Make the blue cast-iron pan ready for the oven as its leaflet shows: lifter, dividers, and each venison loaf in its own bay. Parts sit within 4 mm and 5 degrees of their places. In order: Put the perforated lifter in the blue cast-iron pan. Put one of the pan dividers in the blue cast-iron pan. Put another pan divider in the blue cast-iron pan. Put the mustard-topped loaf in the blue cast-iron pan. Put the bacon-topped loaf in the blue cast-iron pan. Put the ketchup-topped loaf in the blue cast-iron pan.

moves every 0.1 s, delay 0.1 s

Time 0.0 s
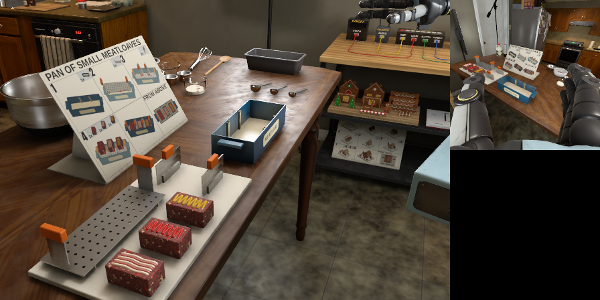C528 R609553551401507489488496599152t500408676i530590678m500590678r470590678e688465480

hold
Ri500503499r500503499
Ri500513494r500513494
Ri500520490r500520490
Ri500528482r500528482
Ri500522485r500522485
Ri500515489r500515489
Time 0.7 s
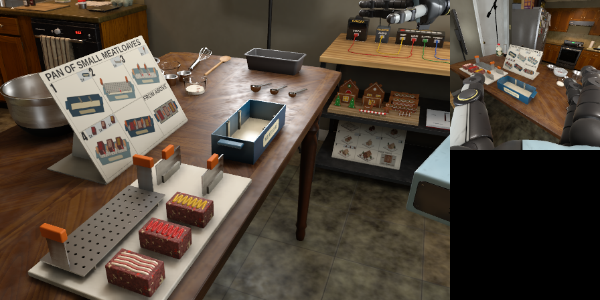C528 R609553551401507489488496599152t500407676i530614666m500590678r470614666e688465480

Ri500507494r500507494
hold
hold
R499500499t500504500m500497500
R497501498t500507500m500493500
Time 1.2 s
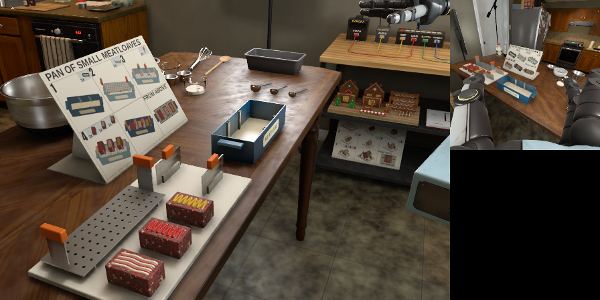C528 R609553551401507489488496599152t500407676i530621660m500590678r470621660e688465480

Rt500510500m500490500
Rt500511500m500490500
Rt500510499m500490499
Rt500508499m500490499
Rt500506499m500489499
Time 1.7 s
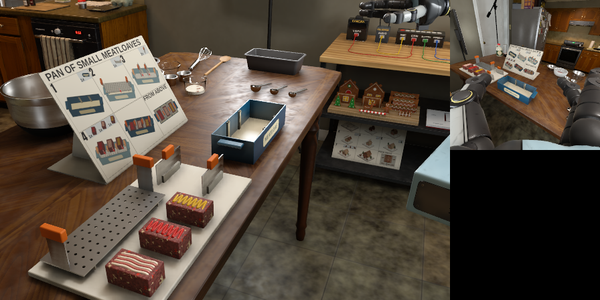C528 R608553550401507489488496599129t500422676i530621660m500575678r470621660e688464480

Rt500506500m500489500
Rt500507500m500489500
R499500500t500508500m500489500
R498500500t500508500m500489500
R496501501t500509500m500489500
